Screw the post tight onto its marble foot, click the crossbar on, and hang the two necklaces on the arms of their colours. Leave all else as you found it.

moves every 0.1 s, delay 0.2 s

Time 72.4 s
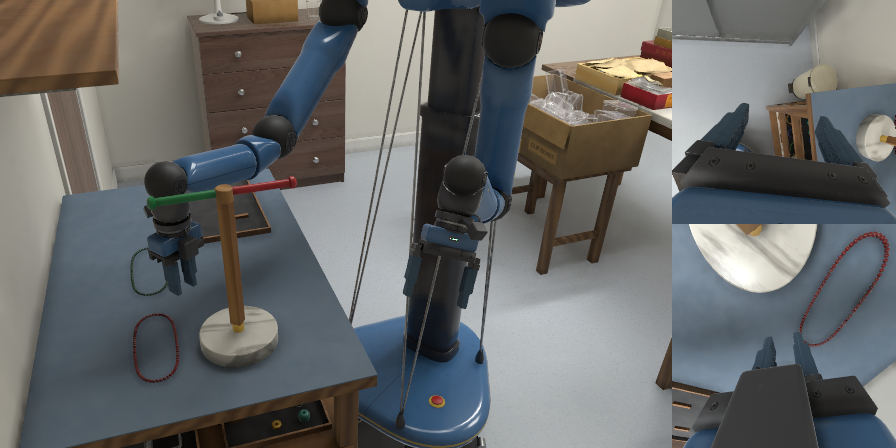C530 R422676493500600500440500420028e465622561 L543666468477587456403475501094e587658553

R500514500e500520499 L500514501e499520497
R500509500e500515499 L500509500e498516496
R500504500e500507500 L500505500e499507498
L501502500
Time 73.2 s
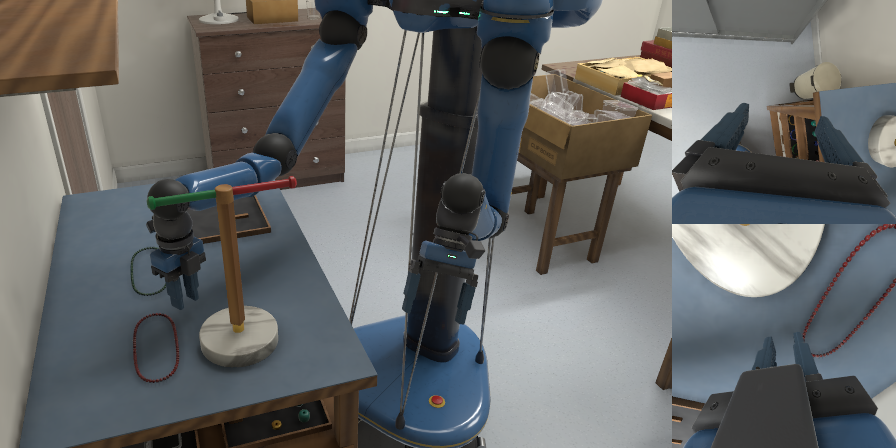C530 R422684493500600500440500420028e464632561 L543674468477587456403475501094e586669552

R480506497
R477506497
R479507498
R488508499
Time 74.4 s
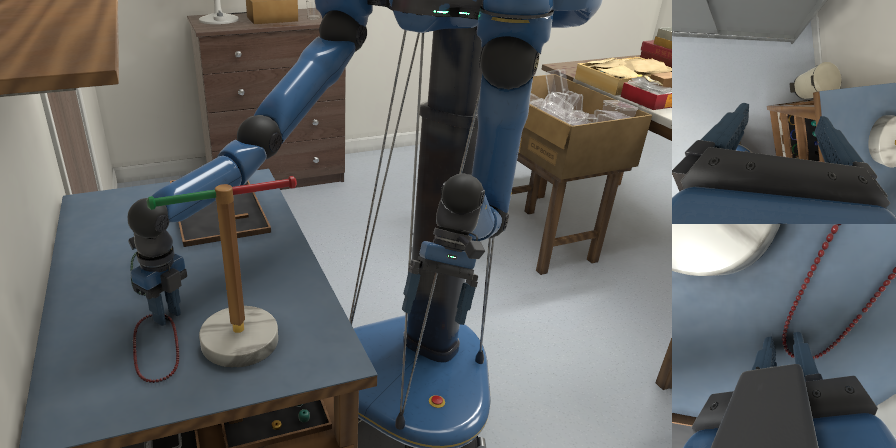C530 R412693492500600500440500420028e457620556 L543674468477587456403475501094e586669552

R500501500500500500472
hold
hold
hold
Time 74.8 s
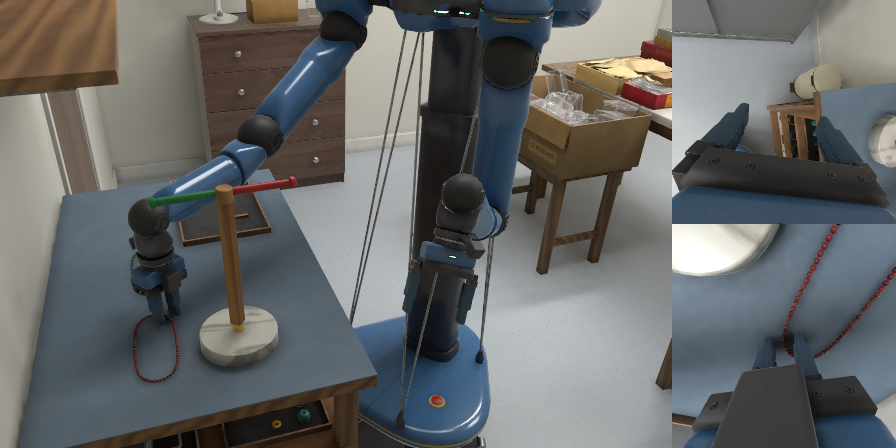C530 R412693492500600500440500420028e457620556 L543674468477587456403475501094e586669553

R500501500500500500500
hold
hold
hold
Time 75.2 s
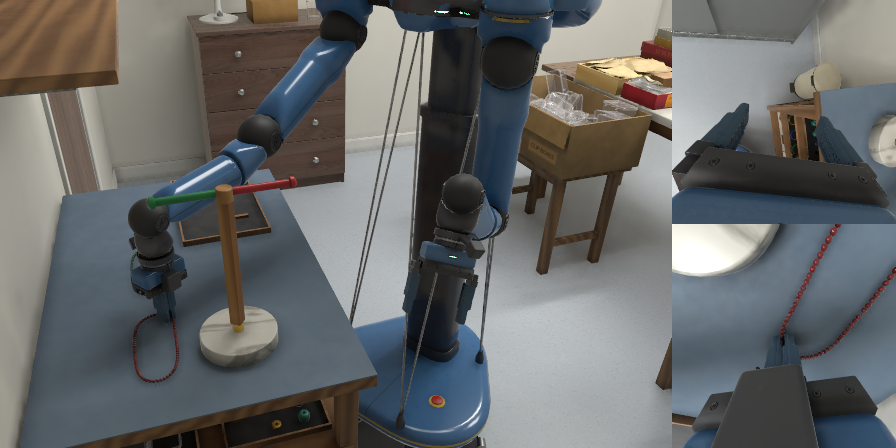C530 R412693492500600500439500420004e457620556 L543674468477587456403475501094e586669553

R501490500498501499500
R502479500496502498500
R504470502493503497500
R508464504491503496500
R515463508489504495500 L500499501
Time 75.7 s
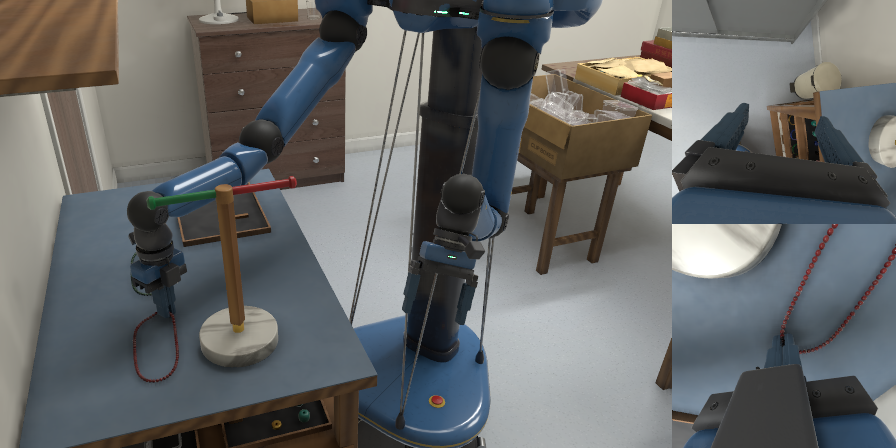C530 R412690492501600498439499421004e458624559 L543674468477587456403475501094e586669552

R520464510487504493500
R526465511486504491500
R531465511485505491500
R535466512485505490500
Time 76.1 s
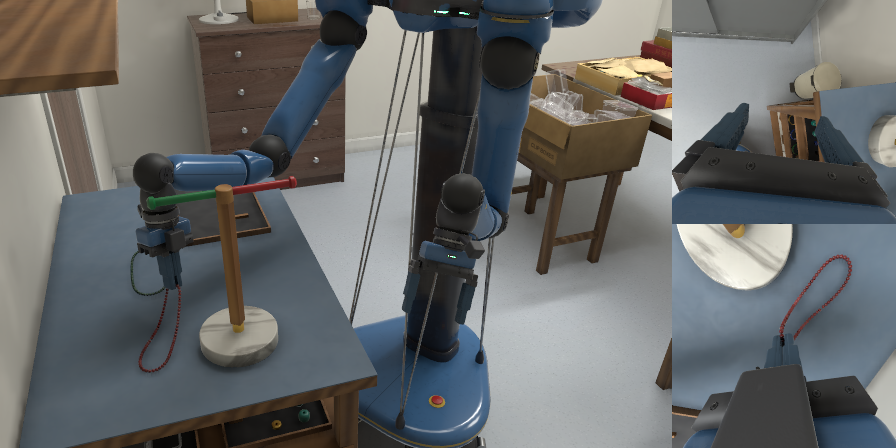C530 R417675494506598482434491425004e461637568 L543674468477587456403475501094e586669552

R538467512486505489500
R539468510487506489500
R540469508487506489500
R540469507488505489500
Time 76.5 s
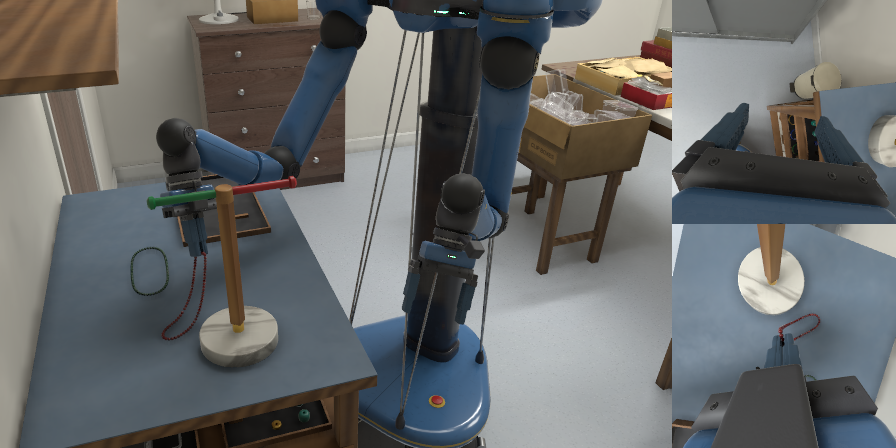C530 R433658500517589457426483435004e466648577 L543674468477587456403475501094e586669552

R540469506489505489500
R541469503490506490500
R541468501491506490500
R540467498491506490500
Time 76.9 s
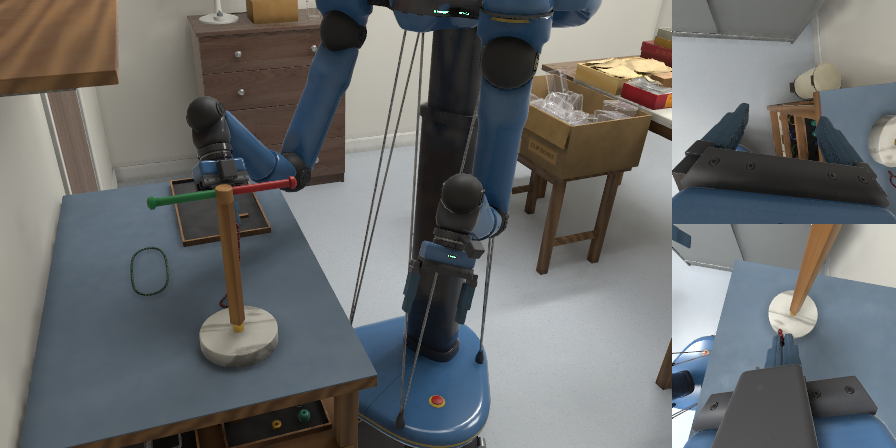C530 R448646503524577442419483444004e472654584 L543674468477587456403475501094e586669552

R538467495492506491500
R536466491493506491500
R534465488494506492500
R532465484495506493500
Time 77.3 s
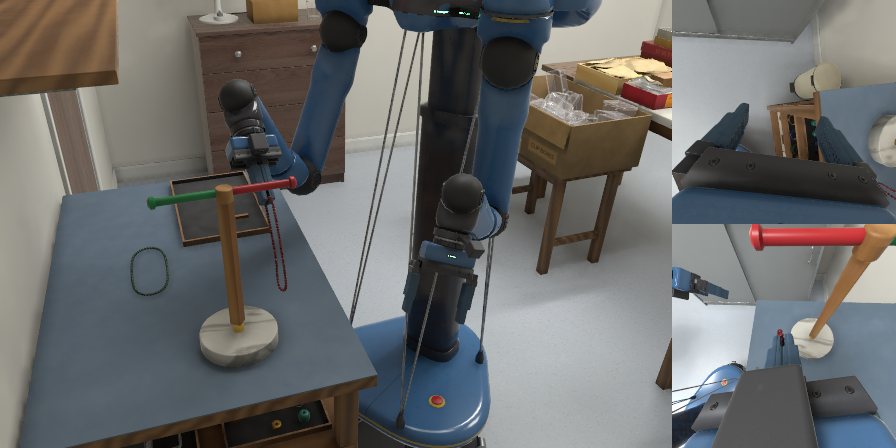C530 R468630502528563428411489456004e478657584 L543674468477587456403475501094e586669552

R529465480496505493500
R524467478496504494500
R519471478497503496500
R514477482498502498500
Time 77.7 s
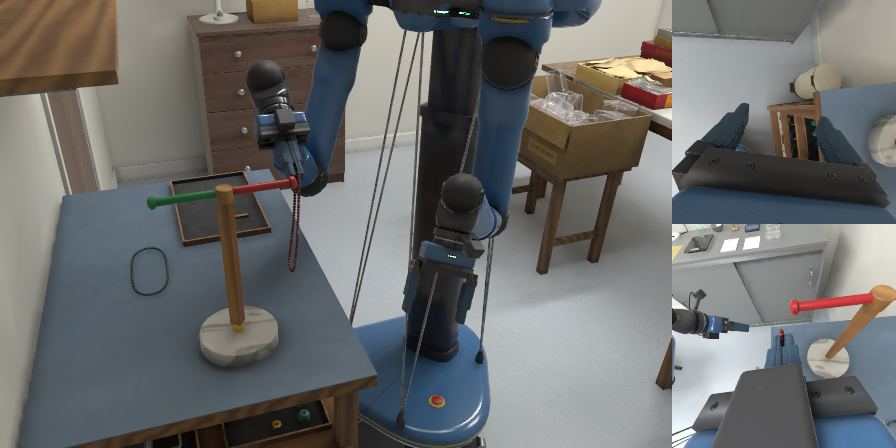C530 R480617496528555421407496464004e482653576 L543674468477587456403475501094e586669552

R510483487498501498500
R505491493499501499500
R502497498
hold
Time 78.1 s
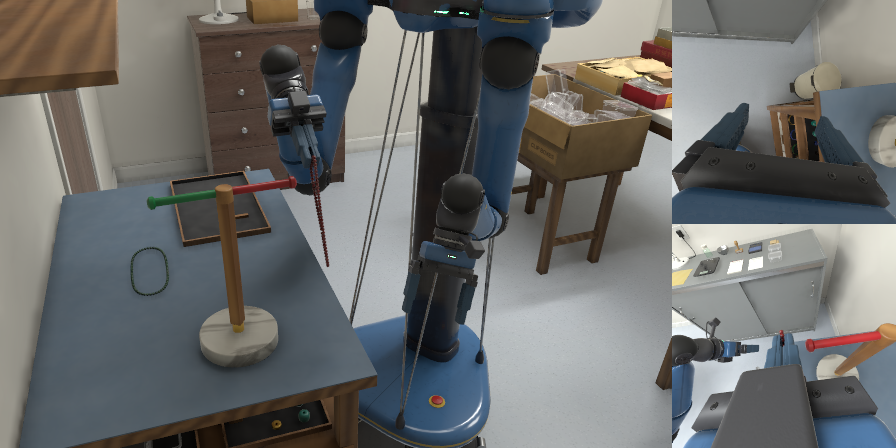C530 R488605487527551418405500468004e484647567 L543674468477587456403475501094e586669552

hold
hold
hold
R499500501
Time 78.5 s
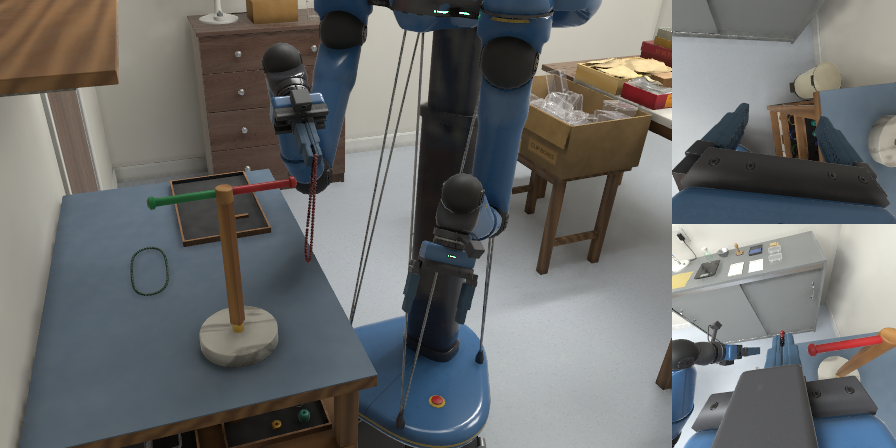C530 R489603486527550418405500469004e484647566 L543674468477587456403475501094e586669552

hold
hold
R500500500
hold
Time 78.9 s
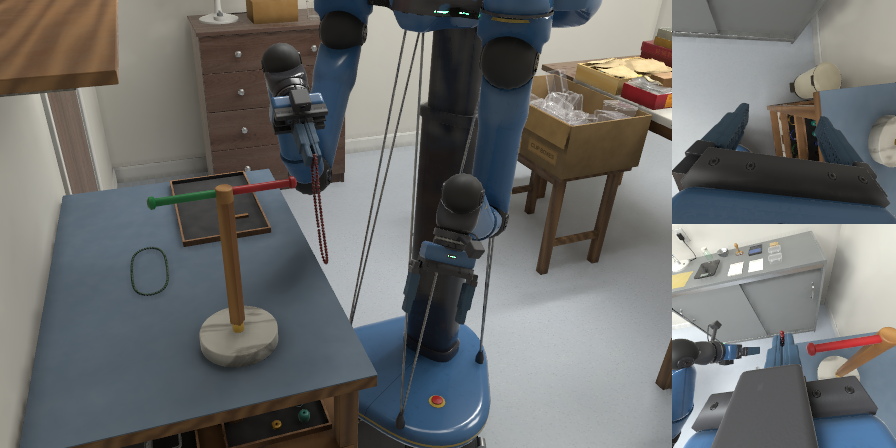C530 R489604486527550418405500469004e484647566 L543674468477587456403475501094e586669552

hold
hold
R493500497
R486500493
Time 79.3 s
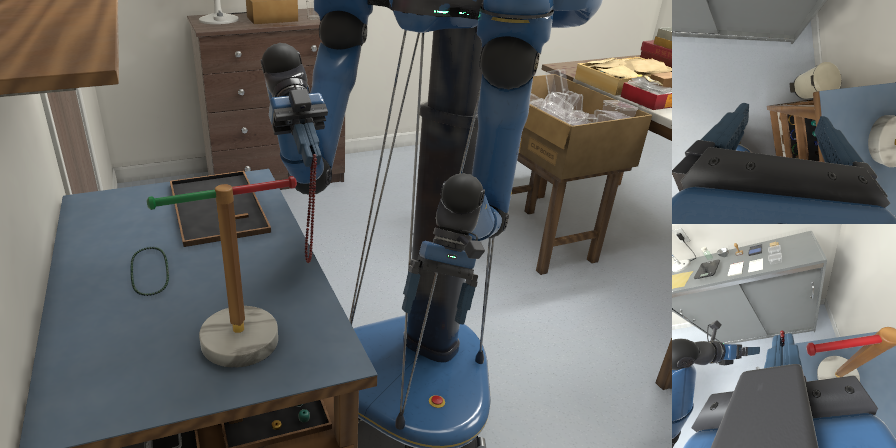C530 R489604486527550418405500469004e484647566 L543674468477587456403475501094e586669552

R484500493
R483500494
R483500494
R484501495
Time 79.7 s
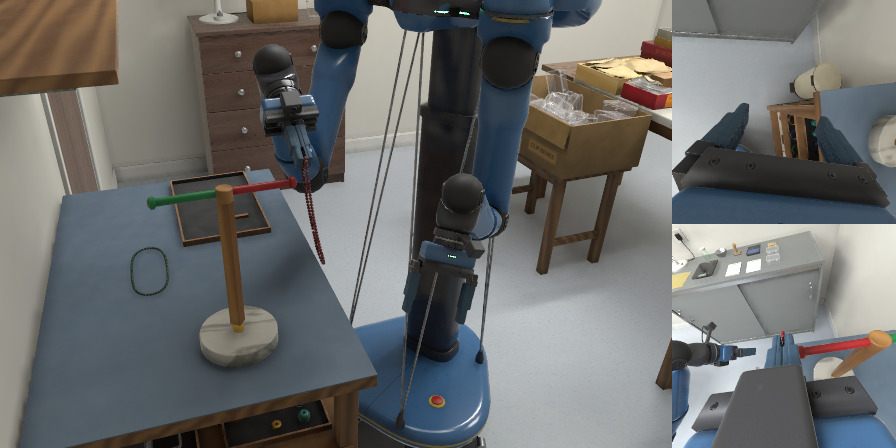C530 R484604484527550418405500468004e481646566 L543674468477587456403475501094e586669552

R484501495
R483500495
R484502495
R486504495
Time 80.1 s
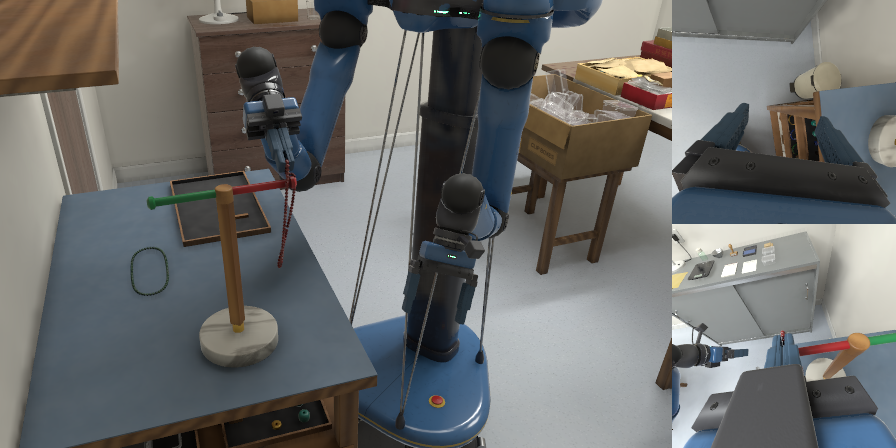C530 R476604482527550418405500469004e477644566 L543674468477587456403475501094e586669552

R487506496
R490507497
R495504499
hold
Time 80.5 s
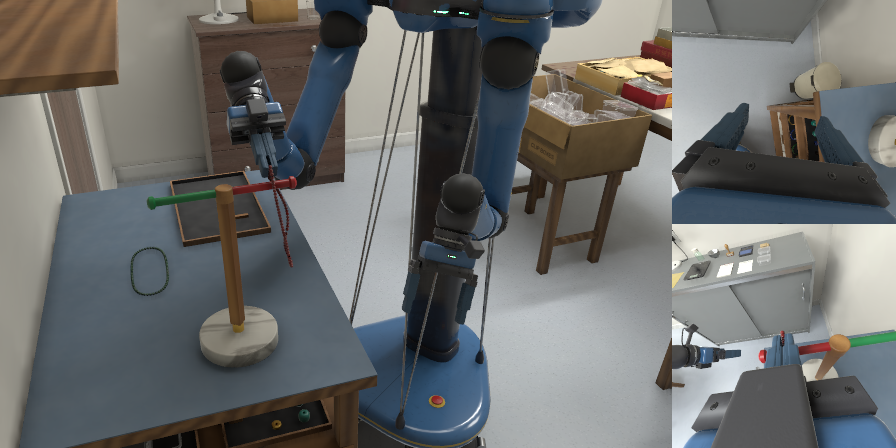C530 R470606479527550418405500469004e474643566 L543674468477587456403475501094e586669552

hold
hold
hold
hold
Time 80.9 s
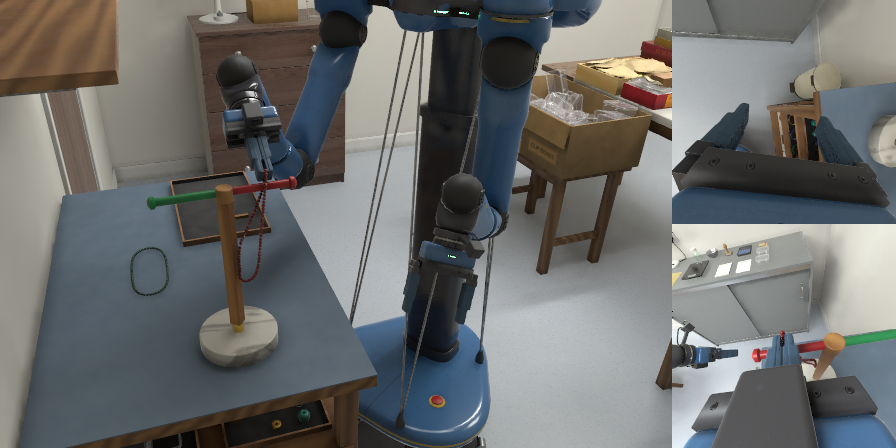C530 R468607479527550418405500469004e474644567 L543674468477587456403475501094e586669552

hold
hold
R501500500500500500512
hold
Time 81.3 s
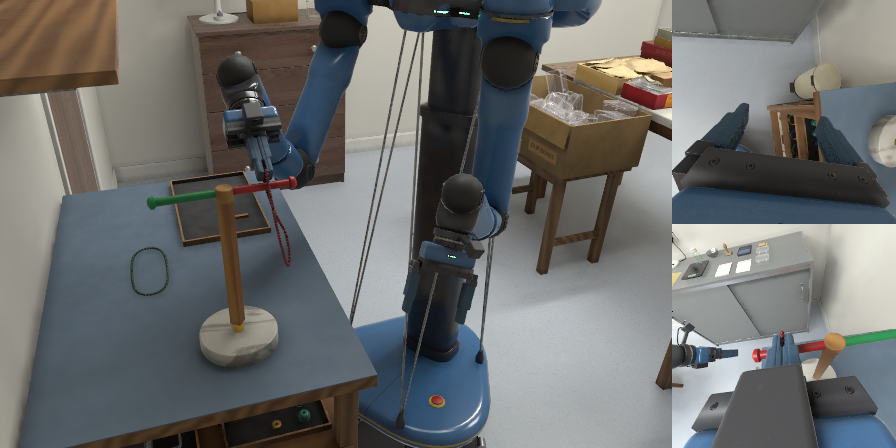C530 R468607479527550418405500469004e474644567 L543674468477587456403475501094e586669552

hold
hold
R498500502
R492502508502501500500
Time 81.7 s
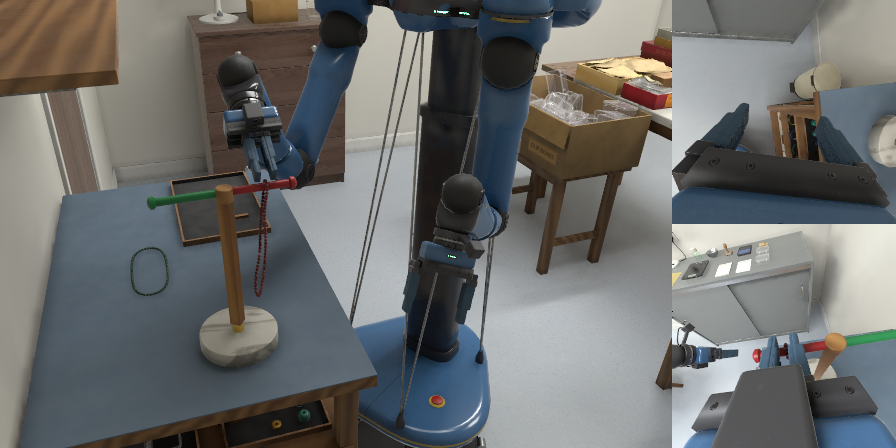C530 R469607479527550418405500469016e474644567 L543674468477587456403475501094e586669552

R483507515505502500500
R473519520509505500500
R466530523512507500500
R464536522514508500500
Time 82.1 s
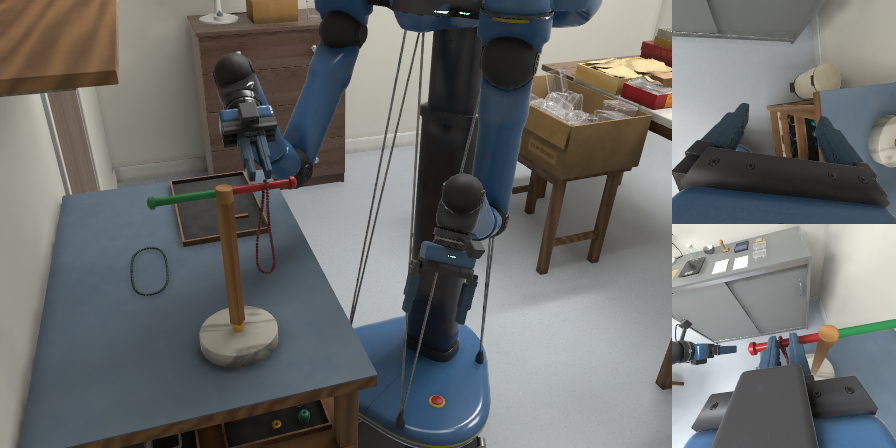C530 R465609482526553419405501470016e472644568 L543674468477587456403475501094e586669552

R463539519516510501512
R465541515516510501500
R467541512516510500500
R468541510516510500500
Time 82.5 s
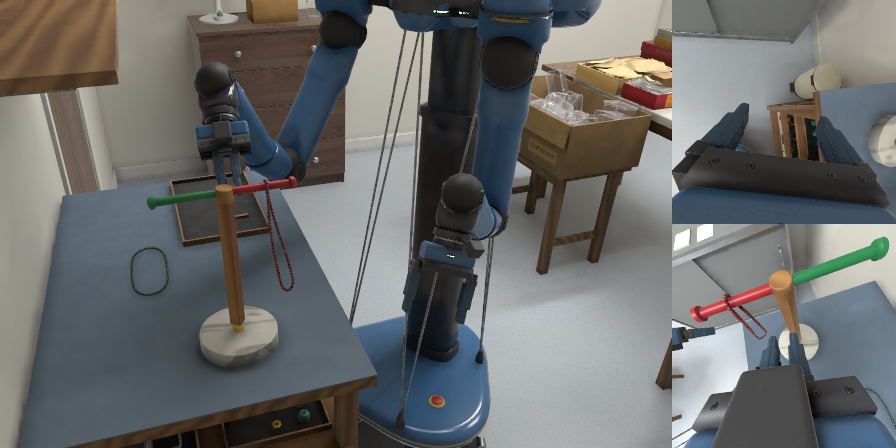C530 R449624492516569430402506483016e469646573 L543674468477587456403475501094e586669552

R468541510516510500500
R469541511516510500500
R469540512517509500500
R470540514517509499500
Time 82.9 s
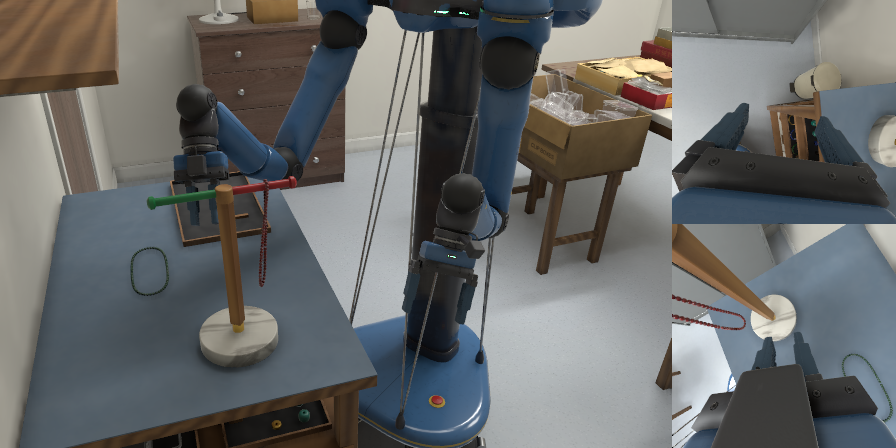C530 R435643497507584447400509500028e467647575 L543674468477587456403475501094e586669552

R470539517517509499500
R470539520517508500500
R471538521517507500500
R470539524516507501500
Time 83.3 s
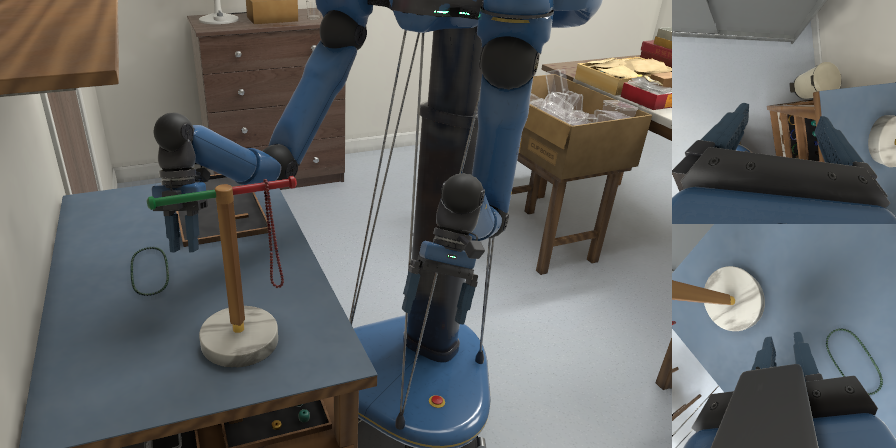C530 R421661503503595470402509516028e464644575 L543674468477587456403475501094e586669552

R471536523514506502500
R477531519511504502500
R484522513507503501500
R492510506503502501500
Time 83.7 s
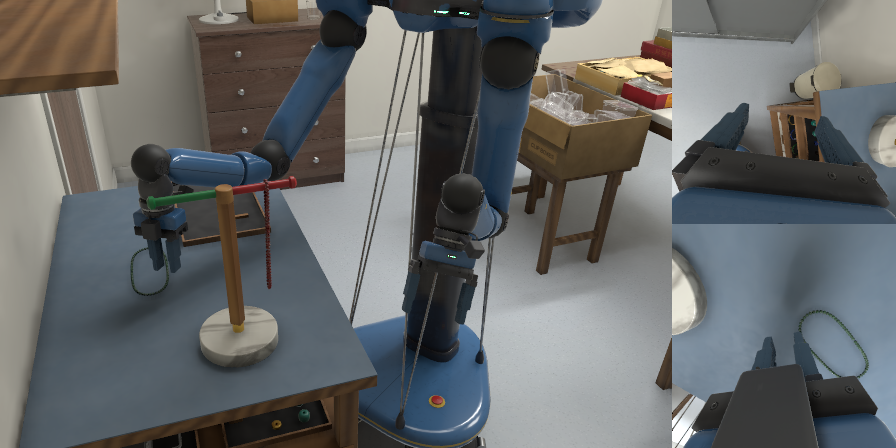C530 R409676512501600491404504526028e459641574 L543674468477587456403475501094e586669553

R498502502
hold
hold
hold
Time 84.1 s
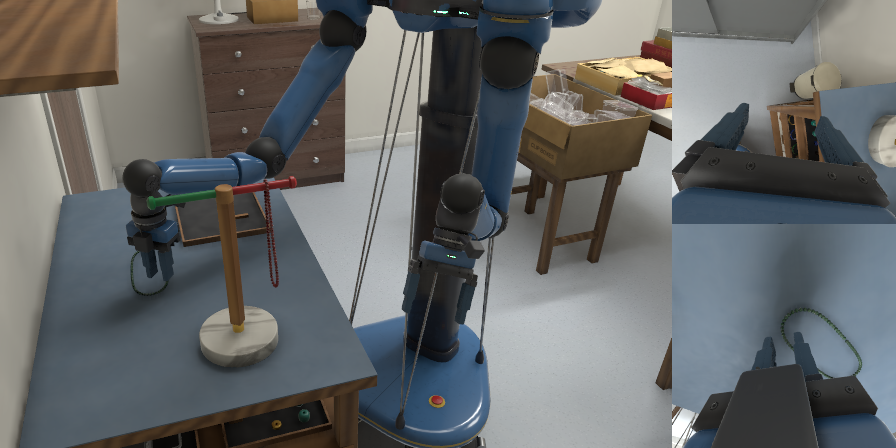C530 R403684517500600500405500530028e458640574 L543674468477587456403475501094e586669552

hold
hold
hold
hold
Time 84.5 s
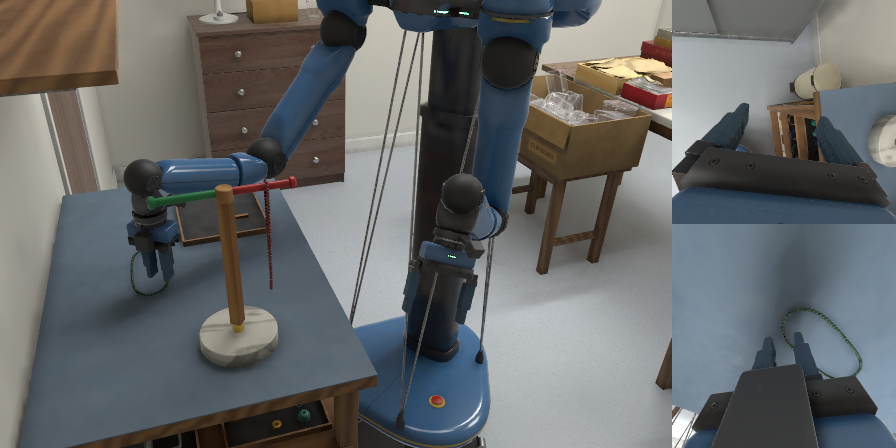C530 R404684517500600500405500530028e458640574 L543674468477587456403475501094e586669552

hold
hold
hold
hold
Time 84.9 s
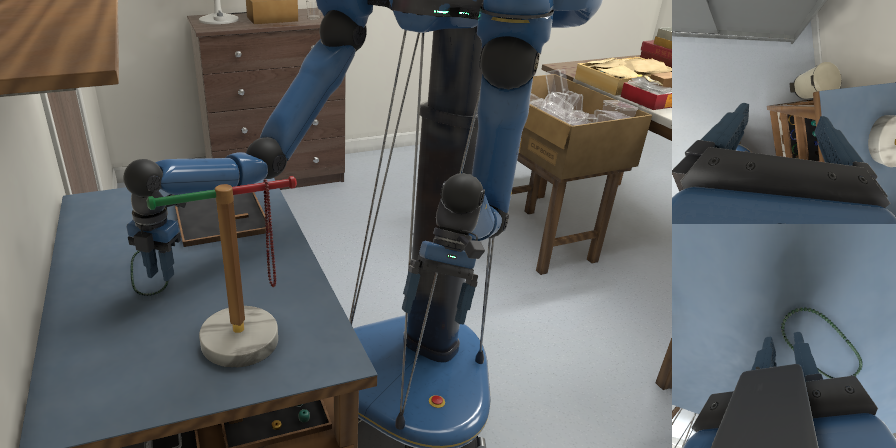C530 R404684517500600500405500530028e458640574 L543674468477587456403475501094e586669552

R500501500
R501508500
R501516500
R501516501
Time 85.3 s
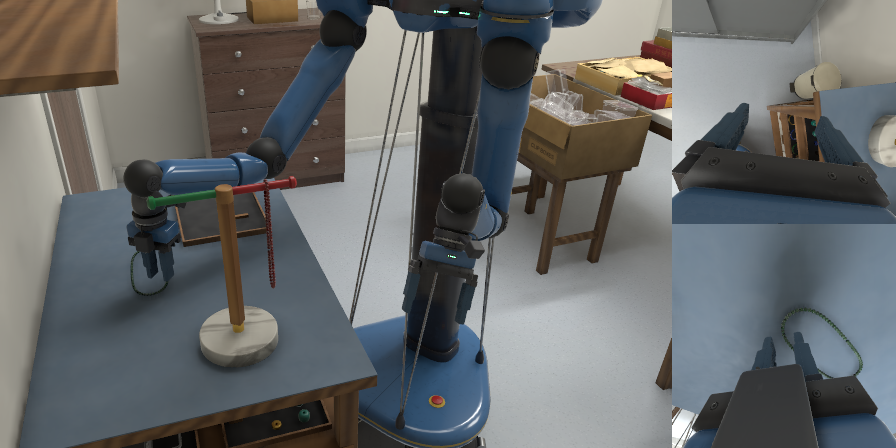C530 R404685517500600500405500530028e458640574 L543674468477587456403475501094e586669552

R501511500
R500508500500501500500
R500507500
R500504500
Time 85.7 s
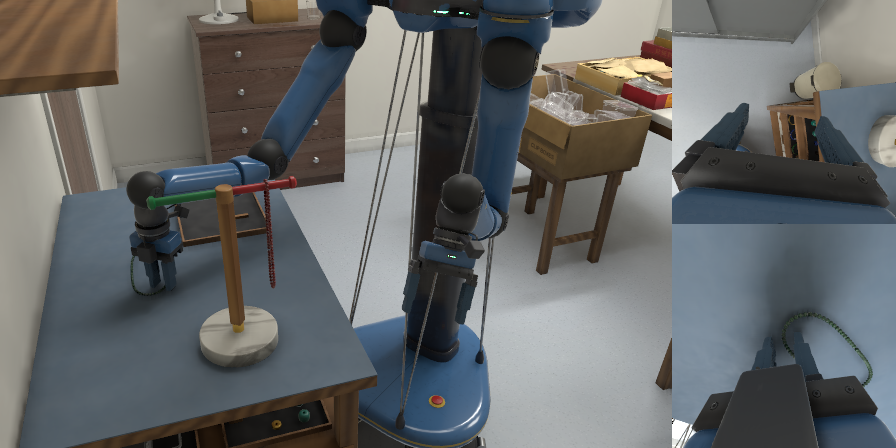C530 R404691517500600500405500530028e459641575 L543674468477587456403475501094e586669552

hold
hold
R500500500500500500472
hold
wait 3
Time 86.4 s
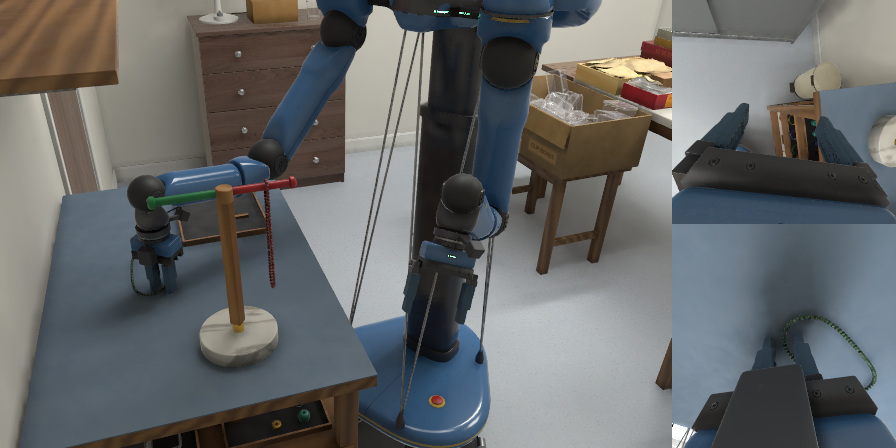C530 R404693517500600500405500531028e459641575 L543674468477587456403475501094e586669552

hold
hold
hold
hold
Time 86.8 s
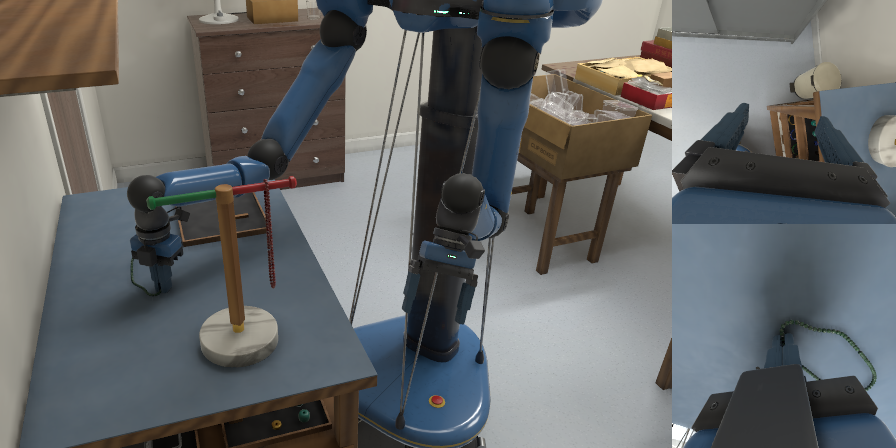C530 R404693517500600500405500531005e459641575 L543674468477587456403475501094e586669552

hold
R501489499499499501500
R501477497498497502500
R501468491496496503500
R502463485495495504500
R503459480495494505500
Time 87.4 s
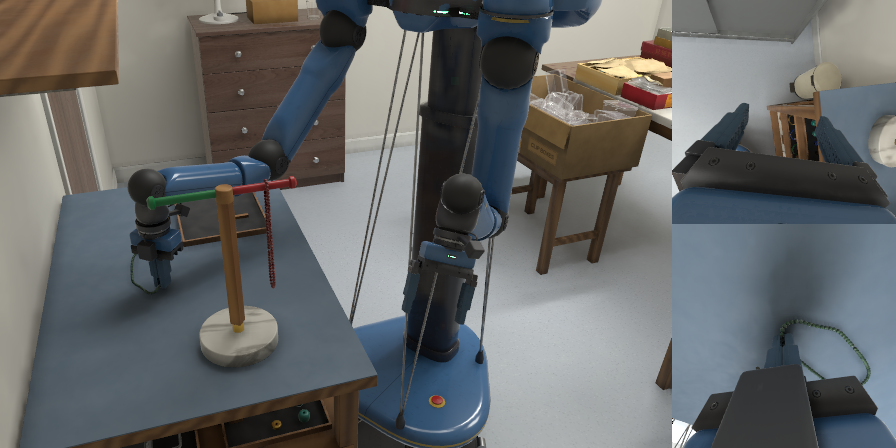C530 R404688516498600498404499529005e459642575 L543674468477587456403475501094e586669552

R503458476494493506500
R503459473494492507500
R503460472494492507500
R502460472493492507500
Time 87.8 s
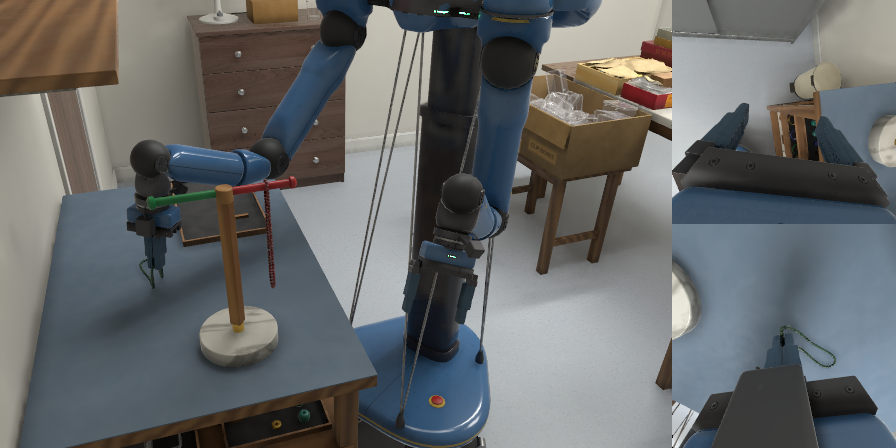C530 R405673509492599491403494522005e460639571 L543674468477587456403475501094e586669552

R501460473493492508500
R501459473493491508500
R501457473493491507500
R501457474492491507500
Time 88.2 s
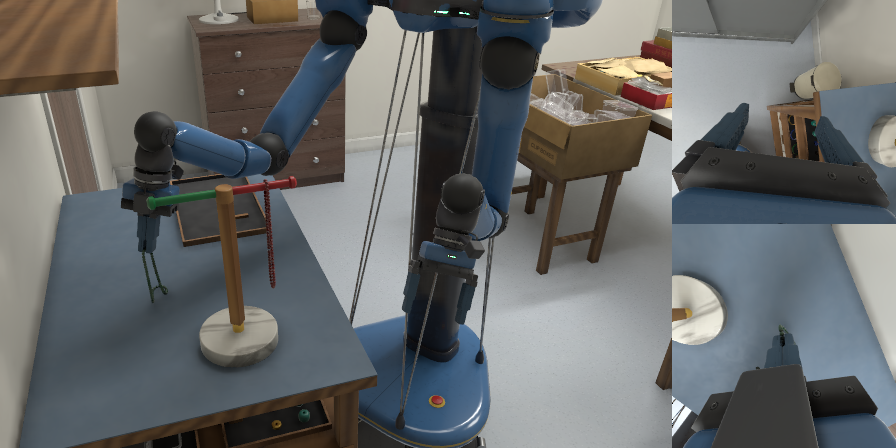C530 R406655497483596480402485511005e460633565 L543674468477587456403475501094e586669552

R503458474492491507500
R505459473492490507500
R507459473492490507500
R508459472492491508500
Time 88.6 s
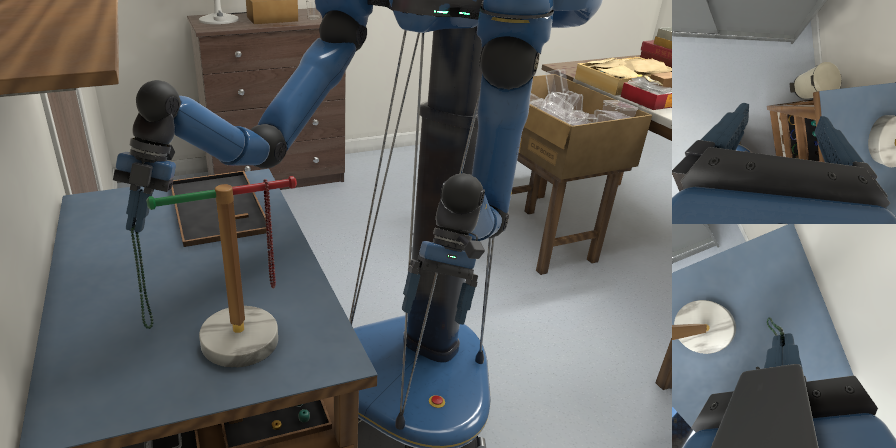C530 R407634484475590465404473498005e459626559 L543674468477587456403475501094e586669552

R509460471492492508500
R510463473493492506500
R509467476494493505500
R507473481496496504500
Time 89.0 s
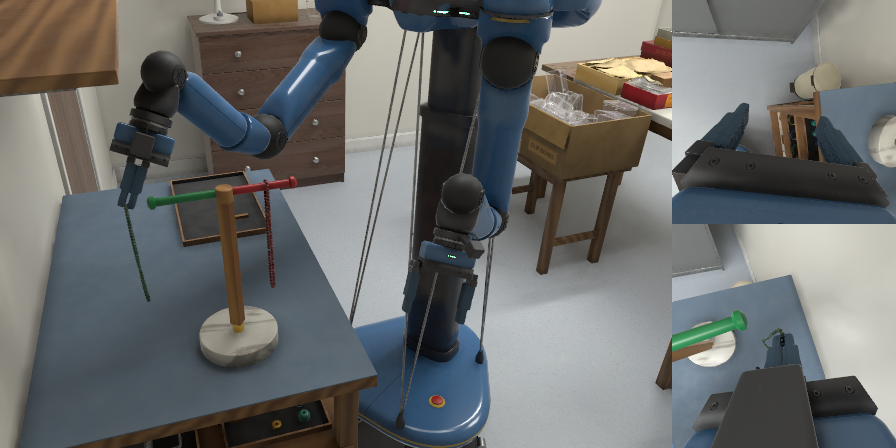C530 R410616471471582451409461488005e460617553 L543674468477587456403475501094e586669552

R506481486497498503500
R503489492
hold
hold
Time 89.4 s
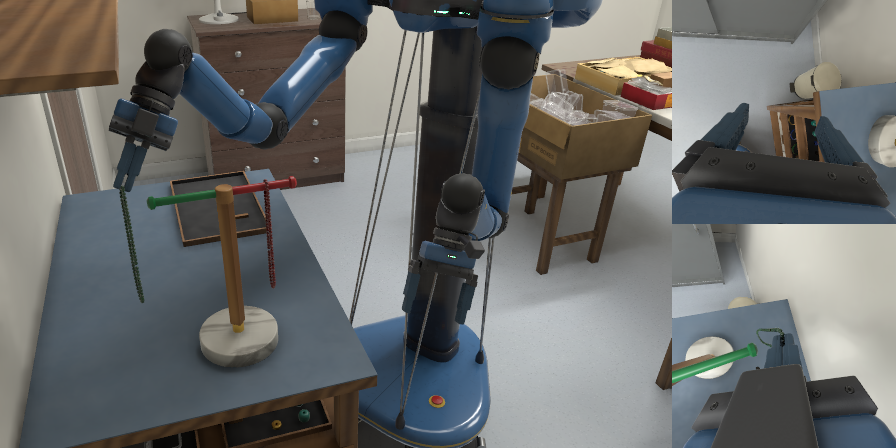C530 R413604462470577443412455485005e461610548 L543674468477587456403475501094e586669552

hold
hold
hold
hold
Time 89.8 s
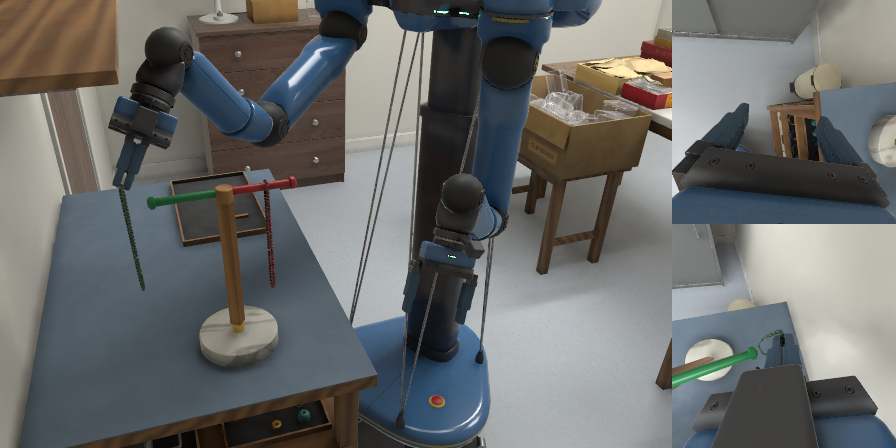C530 R413603461470577443412454485005e461610548 L543674468477587456403475501094e586669552

R507502502
R515503503
R518503504
R518502505
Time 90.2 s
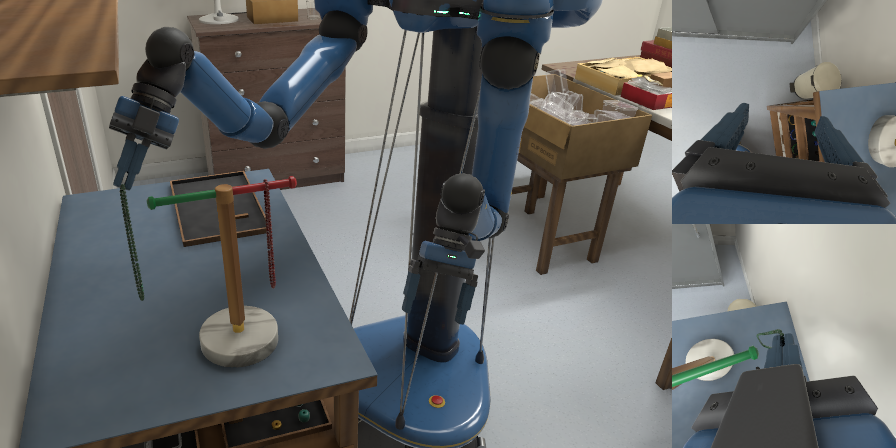C530 R414604462470577443412454485005e462611548 L543674468477587456403475501094e586669552

R517501506
R517501506
R517501505
R516501505
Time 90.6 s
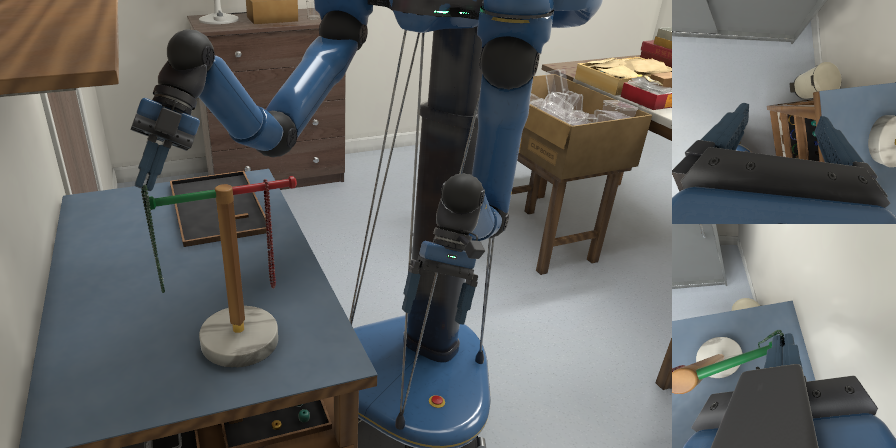C530 R422605464470576443412454485005e466616548 L543674468477587456403475501094e586669552

R516501505
R515503505500499500500
R513506505
R510506504
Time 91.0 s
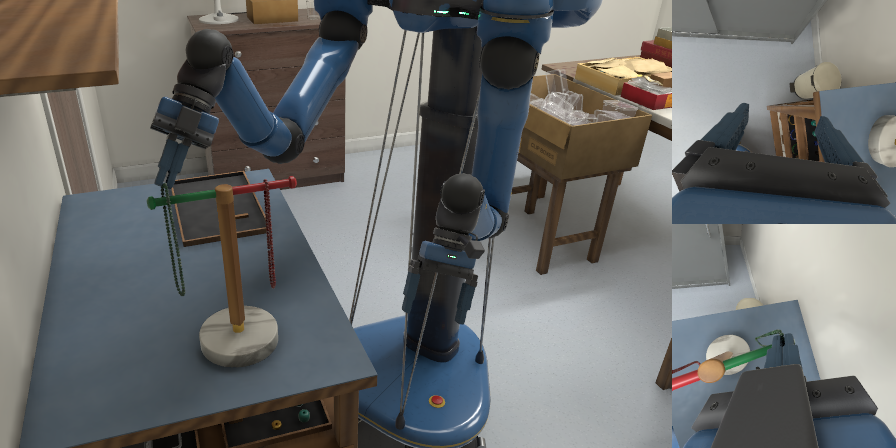C530 R430605466470576443412454485005e470619548 L543674468477587456403475501094e586669552

R506505502
hold
hold
hold
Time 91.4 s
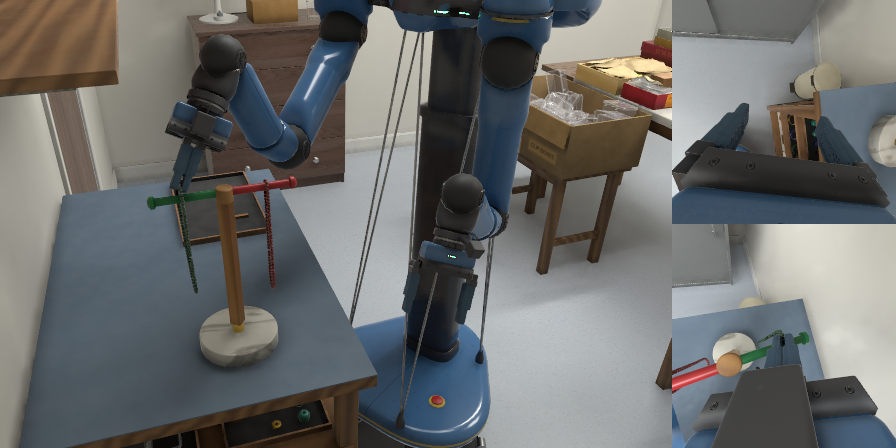C530 R434608467470576443413454484005e472623550 L543674468477587456403475501094e586669552

R500499500500500500511
hold
hold
hold
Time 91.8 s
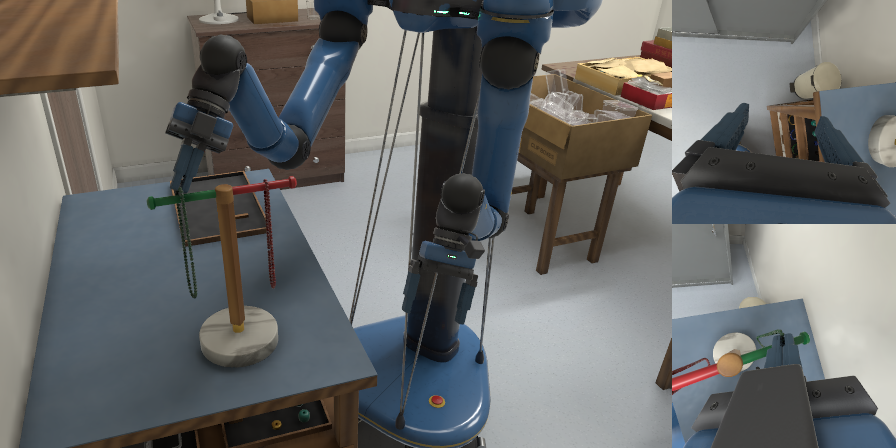C530 R434608467470577443412454484005e472623549 L543674468477587456403475501094e586669552

hold
hold
R500499505500500500500
R500493514498500501500
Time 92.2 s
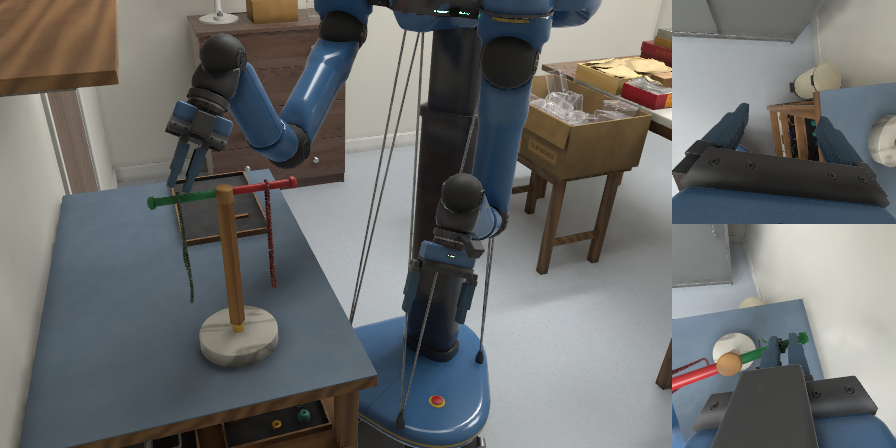C530 R434607468470576443413454484015e472623549 L543674468477587456403475501094e586669553

R499487526495500503500
R498487538491500504500
R497489545489500505500
R496491548489499505500
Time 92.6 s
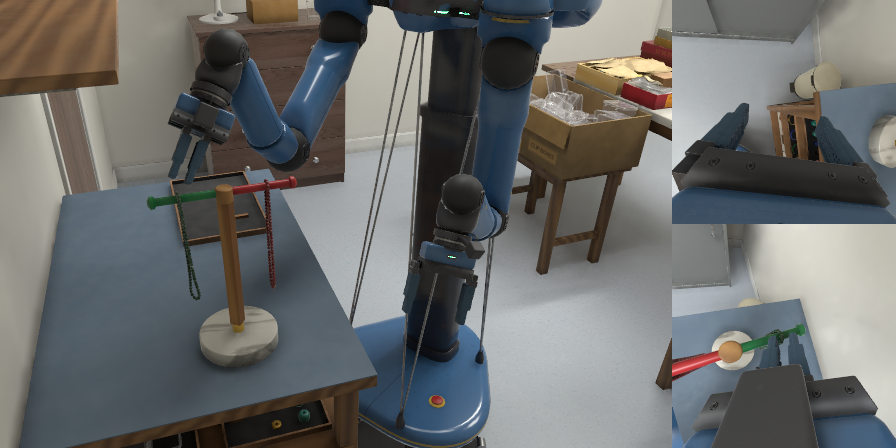C530 R434605473469573440414452486016e472626552 L543674468477587456403475501094e586669552

R496492548489500505540
R496493547489500504540
R497494544491500503540
R497496536494501502540
